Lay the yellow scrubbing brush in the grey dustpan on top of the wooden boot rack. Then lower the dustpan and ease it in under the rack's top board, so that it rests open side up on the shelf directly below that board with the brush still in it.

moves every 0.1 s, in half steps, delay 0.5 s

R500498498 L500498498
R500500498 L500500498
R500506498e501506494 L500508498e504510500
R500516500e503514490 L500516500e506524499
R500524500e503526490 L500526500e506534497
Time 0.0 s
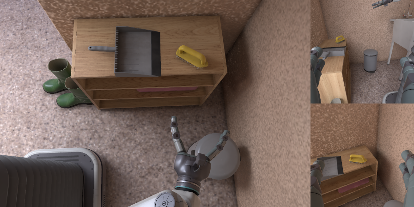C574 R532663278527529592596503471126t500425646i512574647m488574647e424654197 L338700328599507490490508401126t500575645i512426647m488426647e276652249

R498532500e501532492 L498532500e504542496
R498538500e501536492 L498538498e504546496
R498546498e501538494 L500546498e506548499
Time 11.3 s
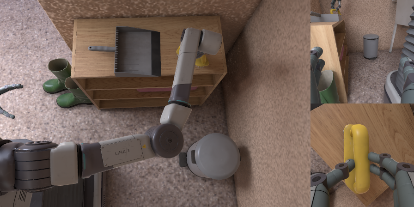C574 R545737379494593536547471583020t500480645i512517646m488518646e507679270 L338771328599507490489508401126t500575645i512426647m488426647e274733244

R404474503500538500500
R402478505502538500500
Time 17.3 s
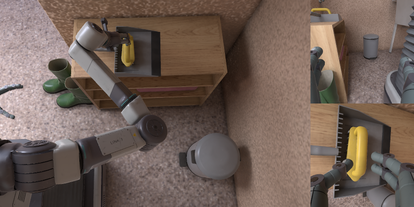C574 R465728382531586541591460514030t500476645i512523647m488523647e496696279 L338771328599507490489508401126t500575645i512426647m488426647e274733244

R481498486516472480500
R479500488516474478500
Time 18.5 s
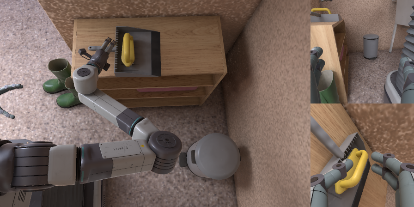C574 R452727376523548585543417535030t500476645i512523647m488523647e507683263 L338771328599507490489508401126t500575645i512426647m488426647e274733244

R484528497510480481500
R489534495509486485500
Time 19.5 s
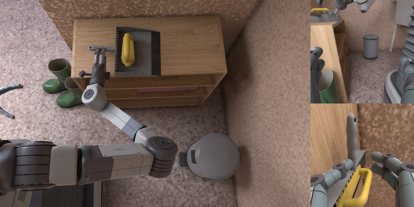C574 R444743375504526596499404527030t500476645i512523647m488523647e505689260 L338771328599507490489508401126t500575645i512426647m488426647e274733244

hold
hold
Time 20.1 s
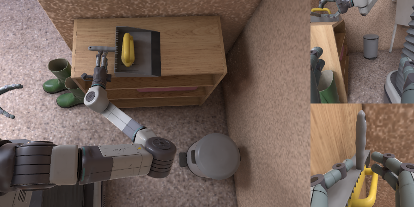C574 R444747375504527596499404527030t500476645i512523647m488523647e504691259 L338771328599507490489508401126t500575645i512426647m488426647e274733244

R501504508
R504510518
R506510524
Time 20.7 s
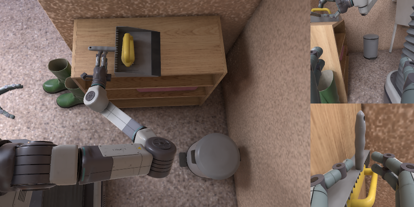C574 R444746375504527596499404527030t500476645i512523647m488523647e504691259 L338771328599507490489508401126t500575645i512426647m488426647e274733244

R500500520
R499498516
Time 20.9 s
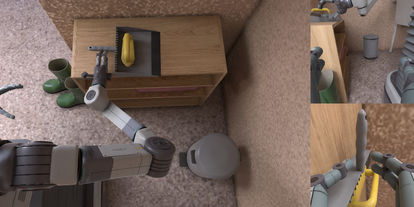C574 R445748377504527596499404527030t500476645i512523647m488523647e503692260 L338771328599507490489508401126t500575645i512426647m488426647e274733244

R501496514
R501496510
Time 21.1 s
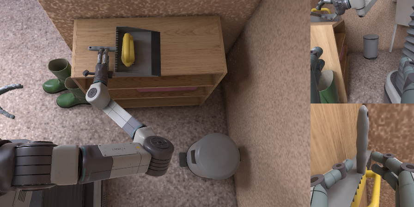C574 R446749380504527596499404527030t500476645i512523647m488523647e502694261 L338771328599507490489508401126t500575645i512426647m488426647e274733244

hold
R498498500
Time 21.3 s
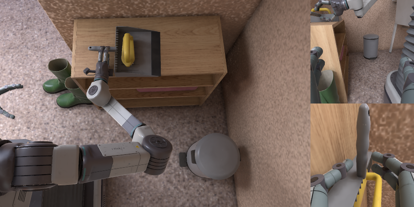C574 R446750383504526596499404527030t500476645i512523647m488523647e500696262 L338771328599507490489508401126t500575645i512426647m488426647e274733244

hold
hold
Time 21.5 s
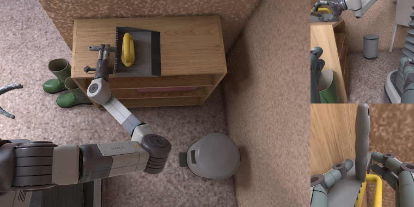C574 R446750385504527596499404527030t500476645i512523647m488523647e500697263 L338771328599507490489508401126t500575645i512426647m488426647e274733244

Rt500502500i500497500m500497500
Rt500504500i500495500m500494500
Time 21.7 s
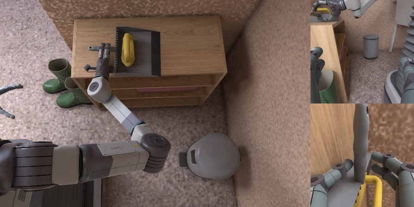C574 R446750386504527596499404527030t500476645i512523647m488523647e499697263 L338771328599507490489508401126t500575645i512426647m488426647e274733244

Rt500504500
Rt500499500i500495500m500494500
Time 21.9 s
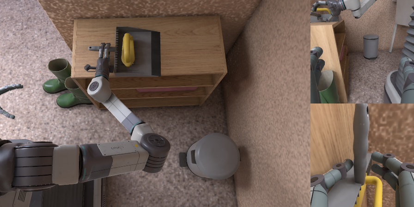C574 R446750387504527596499404527030t500476645i512523647m488523647e499698263 L338771328599507490489508401126t500575645i512426647m488426647e274733244

Rt500499500i500495500m500494500
Ri500495500m500494500
Ri500500499m500494500
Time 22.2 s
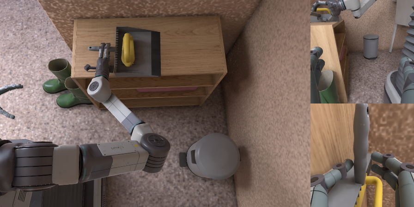C574 R446750386504527596499404527028t500476645i512522647m488522647e499698263 L338771328599507490489508401126t500575645i512426647m488426647e274733244

Rt500506498i500495498m500495498
Rt500520492i500486494m500486493
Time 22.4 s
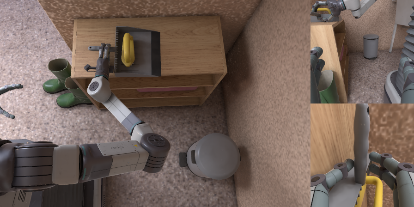C574 R446751386504527596499404527024t500478646i512519647m488518647e499698263 L338771328599507490489508401126t500575645i512426647m488426647e274733244

Rt500531485i500477490m500477488
R500496498t500533483i500475489m500475487
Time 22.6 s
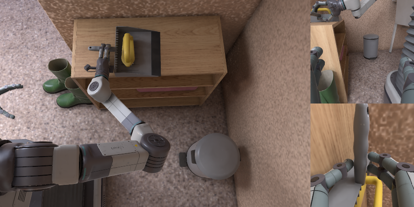C574 R446750386504527596499404527022t500476646i512517647m488514647e499698263 L338770328599507490489508401126t500575645i512426647m488426647e274733244

R500492496504500498500i500475489m500475487
R499486494509500493500
R497480494515500489500
R499478494519500484500
R499478492518500482500
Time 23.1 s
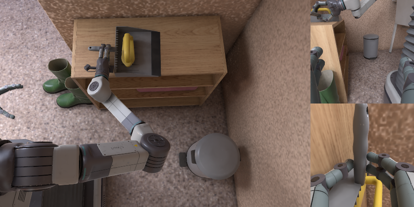C574 R446750387504526596499404526018t500479645i512515646m488512646e499698263 L338771328599507490489508401126t500575645i512426647m488426647e274733244

R499478492519502484500i500473487m500477488e495504507
R497480492517502486500e495506507
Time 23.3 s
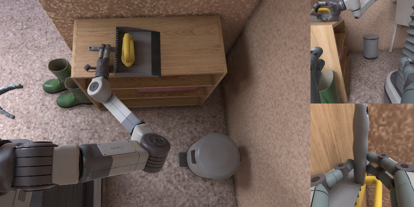C574 R446750386504525597499403525017t500479645i512514646m488512646e499698263 L338771328599507490489508401126t500575645i512426647m488426647e274733244

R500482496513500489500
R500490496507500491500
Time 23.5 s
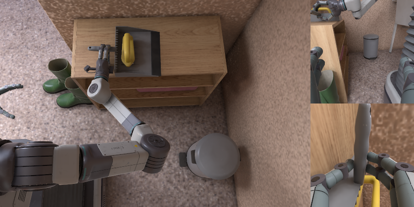C574 R446749386505520598495402520017t500479644i512515646m488511646e499698263 L338771328599507490489508401126t500575645i512426647m488426647e274733244

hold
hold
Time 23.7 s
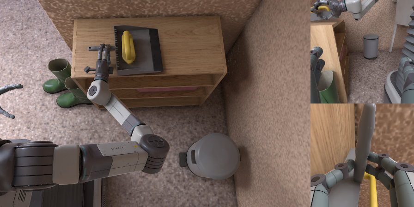C574 R446746385506513599489401513016t500480644i512515646m488511646e498699262 L338771328599507490489508401126t500575645i512426647m488426647e274733244

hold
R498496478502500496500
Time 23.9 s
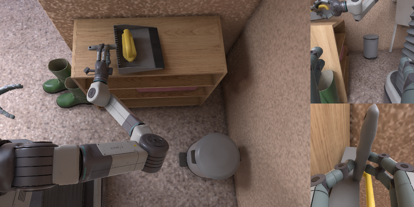C574 R446744385508506600485401507016t500480644i512516647m488510645e498699263 L338770328599507490490508401126t500575645i512426647m488426647e274733244

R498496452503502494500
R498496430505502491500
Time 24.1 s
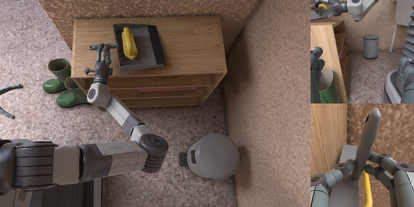C574 R446744384508503600482402505016t500480644i512516647m488510645e498700263 L338771328599507490489508401126t500575645i512426647m488426647e274733244

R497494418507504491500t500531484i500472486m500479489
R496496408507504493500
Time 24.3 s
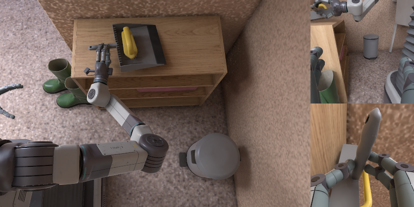C574 R446744384508503600482402504016t500480644i512516647m488510646e498700263 L338770328599507490489508401126t500575645i512426647m488426647e274733244

R497496404507506493500
R501496401505508493500
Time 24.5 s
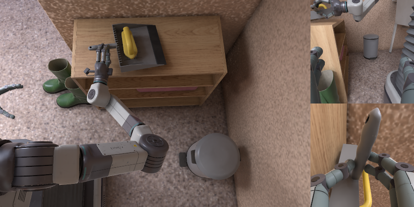C574 R446744383508503600482402504016t500480644i512516647m488510646e498699262 L338771328599507490489508401126t500575645i512426647m488426647e274733244

R505496401505510493500e508486477
R509496403503512494500
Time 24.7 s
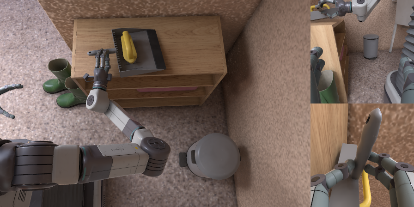C574 R446744375509502600480402503017t500480644i512516647m488510646e500697259 L338771328599507490489508401126t500575645i512426647m488426647e274733244

R513496402504516496500
R515498404502518496500
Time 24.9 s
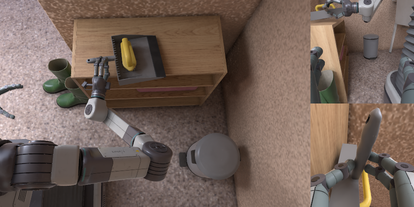C574 R445744365510499599479402502017t500480644i512516647m488510646e501695256 L338771328599507490489508401126t500575645i512426647m488426647e274733244

R516502410502516496500
R513516424502514496500i500471484
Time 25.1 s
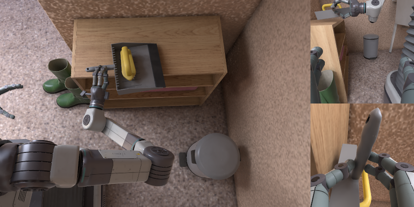C574 R445744354513498599477403501017t500480644i512516647m488510646e502694252 L338771328599507490489508401126t500575645i512426647m488426647e274733244

R509532441502510498500
R505552463502506498500
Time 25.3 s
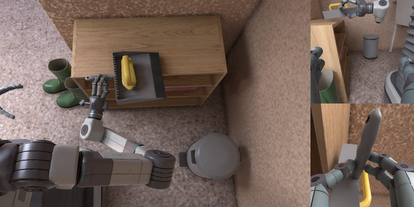C574 R446744344517497598476403501017t500480644i512516647m488510646e504691250 L338771328599507490490508401126t500575645i512426647m488426647e274733244

R503568484502504496500
R502578496e465552495
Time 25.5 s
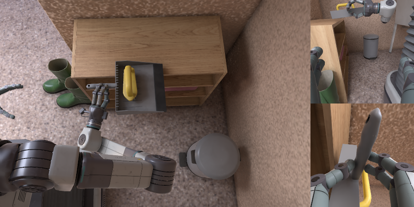C574 R448744333524497597476403503017t500480644i512516647m488510646e504691246 L338771328599507490489508401126t500575645i512426647m488426647e274733244

R500582502e464552499
R498586504e460552500
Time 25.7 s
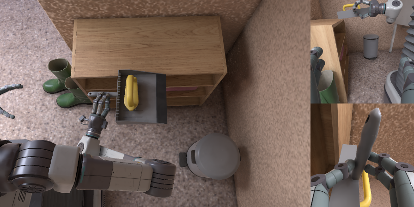C574 R449746325529496596476403504016t500480644i512516647m488510646e503691243 L338770328599507490489508401126t500575645i512426647m488426647e274733244

R498588502
R498582502
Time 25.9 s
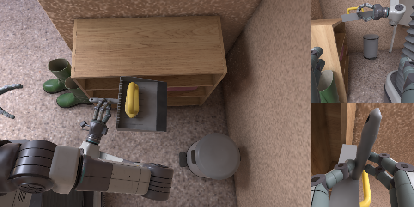C574 R450751320531496595476403504016t500480644i512516647m488510646e501695241 L338771328599507490489508401126t500575645i512426647m488426647e274733244

R500576502
R500562502
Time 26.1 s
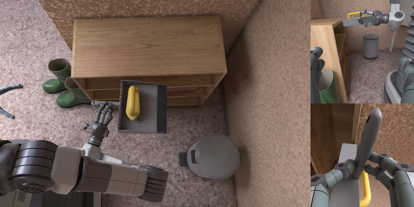C574 R450761320532495595476403503016t500480644i512516647m488510646e497700240 L338771328599507490489508401126t500575645i512426647m488426647e274733244

R500546502
R500522500
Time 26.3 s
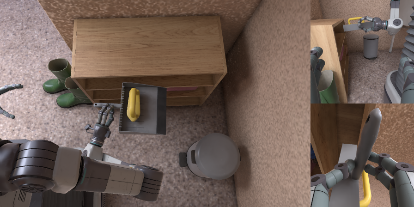C574 R450770320532495595476403503017t500480644i512516647m488510646e493706240 L338771328599507490489508401126t500575645i512426647m488426647e274733244

hold
hold
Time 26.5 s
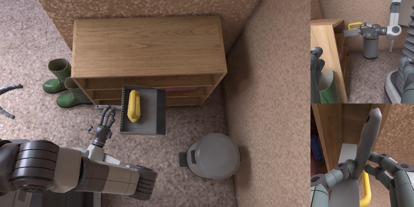C574 R450780320532495595476403503017t500480644i512516647m488510646e488712240 L338770328599507490490508401126t500575645i512426647m488426647e274733244

hold
R498496518502500496500
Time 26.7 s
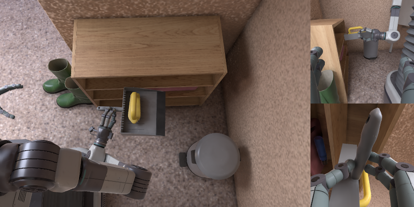C574 R450788321532495595476403503017t500480644i512516647m488510646e483716240 L338771328599507490489508401126t500575645i512426647m488426647e274733244

R495496539504500496500
R493496557506498495500
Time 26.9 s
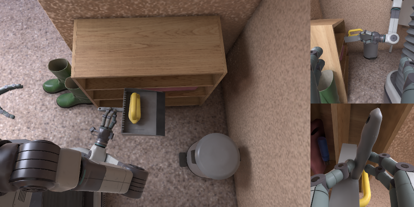C574 R450791321532496595476403503017t500480644i512516647m488510646e481718241 L338771328599507490489508401126t500575645i512426647m488426647e274733244

R492496567506496495500
R491496579508496495500
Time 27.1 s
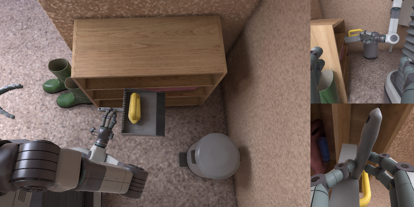C574 R450791321532496595476403504017t500480644i512516647m488510646e481718241 L338771328599507490489508401126t500575645i512426647m488426647e274733244

R491496583508496495500
R491496581506498495500t500530485i500470484m500480490
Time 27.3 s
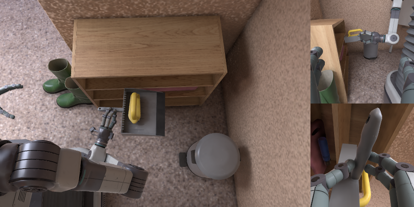C574 R450791322532496595476403504017t500480644i512516647m488510646e481718241 L338771328599507490489508401126t500575645i512426647m488426647e274733244

R491496579506498495500
R489496579506496495500
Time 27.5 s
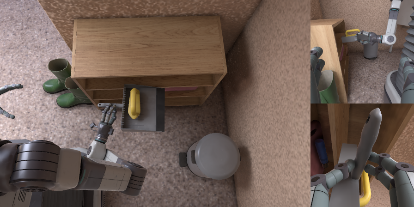C574 R450791328531494595475403502017t500480644i512516647m488510646e479719244 L338771328599507490489508401126t500575645i512426647m488426647e274733244

R493496575
R495496573
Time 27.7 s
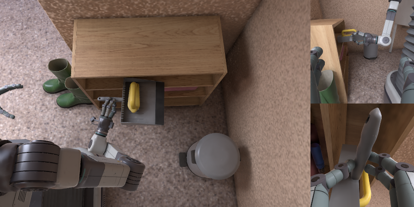C574 R449791337530491595474403498017t500480644i512516647m488510646e477721248 L338771328599507490489508401126t500575645i512426647m488426647e274733244

R492496571502498496500
R492496567
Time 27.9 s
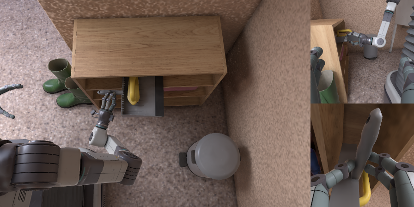C574 R448791346529488595474404496017t500480644i512516647m488511646e474723253 L338771328599507490489508401126t500575645i512426647m488426647e274733244

R492496565500498498500
R494496565
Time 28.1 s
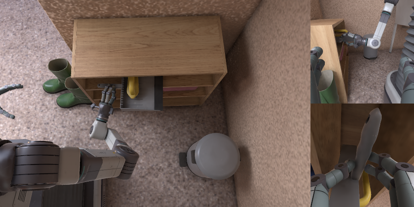C574 R447791355528486595473404493017t500480644i512516647m488511646e471725258 L338771328599507490489508401126t500575645i512426647m488426647e274733244

R494494565
R493496559
